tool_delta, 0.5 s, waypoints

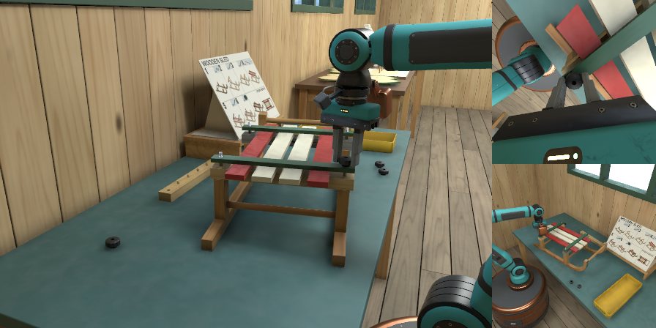R 215 286 866, 0 100 0, -76 0 65, 31. Camera 482, 0 33 95, 100 0 0

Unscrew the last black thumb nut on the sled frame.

R500500498500500362469
